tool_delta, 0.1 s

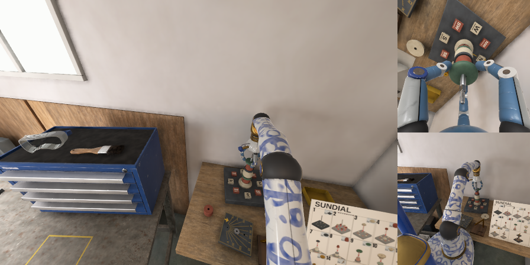R 288 549 574, 1 100 -1, 11 1 99, 52, tips 0 -34 146, 29 17 146, -30 17 146. Base. Camera 771, 0 53 85, 100 0 0

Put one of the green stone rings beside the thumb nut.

R499499475500500500485t500511497i486493495m514492495 B500500500
